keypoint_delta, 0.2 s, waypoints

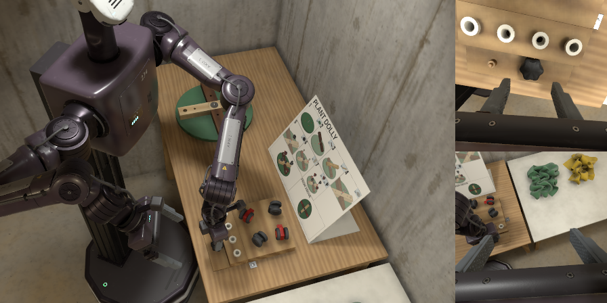R -87 949 484, 65 76 0, 4 -3 -100, 110. L 0 1315 679, 0 100 1, 38 1 -93, 59. Base. Camera 1393, 3 79 62, 100 -3 0

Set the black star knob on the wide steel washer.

R500500500501500501501500501 L501506500501500498501501498 B500500500
